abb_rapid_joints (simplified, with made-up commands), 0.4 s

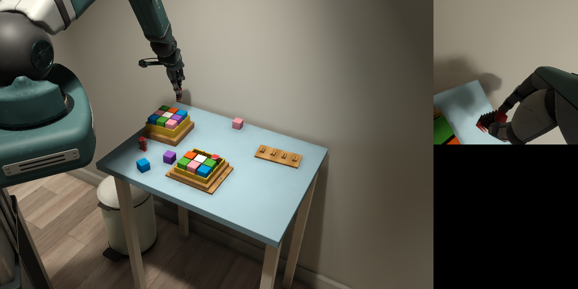R joints -47 66 83 -7 -12, 505 482 132, 11 -7 -99, 56 83 1, 8, tips 16 29 125, 16 61 126, 7 43 69. Torso joints 816. Base. Camera 103 -634 743, 36 72 -59, 90 -44 2
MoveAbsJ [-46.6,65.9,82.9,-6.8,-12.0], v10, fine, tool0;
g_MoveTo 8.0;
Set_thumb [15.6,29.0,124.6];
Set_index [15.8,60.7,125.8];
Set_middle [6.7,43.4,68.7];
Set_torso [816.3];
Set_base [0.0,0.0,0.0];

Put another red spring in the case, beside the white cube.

MoveAbsJ [-40.6,59.3,100.4,-17.7,-12.8], v300, fine, tool0;
g_MoveTo 0.0;
Set_thumb [16.1,33.7,123.5];
Set_index [16.4,55.8,124.5];
Set_middle [6.6,43.3,69.2];
